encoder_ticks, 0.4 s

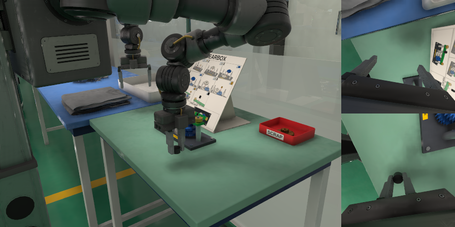R joints 81 23 -121 137 -71 -30 -63, 297 -196 853, 0 0 -100, 100 -9 0, 25. L joints 106 35 -126 123 -61 -3 -129, 434 258 947, 0 0 -100, 85 -53 0, 110. Torso joints 792. Base. Camera -143 -775 1220, 56 76 -33, 80 -60 -5
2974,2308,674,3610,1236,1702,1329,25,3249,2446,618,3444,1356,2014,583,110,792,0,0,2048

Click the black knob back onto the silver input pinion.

3096,2217,720,3555,1265,1869,1358,1,3246,2445,618,3442,1357,2011,583,110,794,0,0,2048
